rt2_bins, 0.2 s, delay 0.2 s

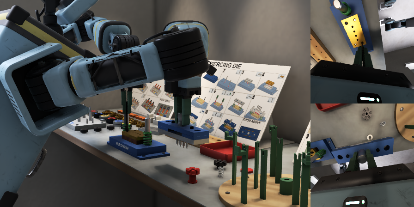R 436 -237 143, 1 0 -100, 8 -100 0, 24. L 401 71 127, 0 0 -100, -89 46 0, 4. Base. Camera -185 -1345 384, 43 89 -15, 90 -44 0

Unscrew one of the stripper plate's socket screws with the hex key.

0 128 128 128 128 128 128 254 128 128 128 128 128 46 255 128 128 128
